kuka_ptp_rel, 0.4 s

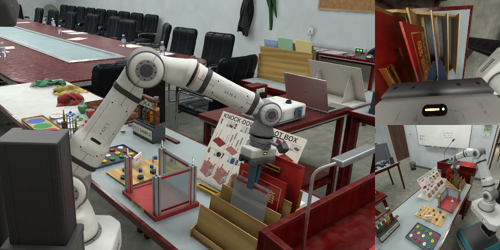R joints 81 28 89 -5 72 62, 126 -529 198, -11 14 -98, -63 76 18, 3. Torso joints 447. Base. Camera -964 -350 755, 95 1 -32, 2 -100 2

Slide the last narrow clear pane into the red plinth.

PTP_REL {A1 1.35, A2 -5.41, A3 0.44, A4 2.23, A5 0.81, A6 -2.35}
GRIP(0.3)
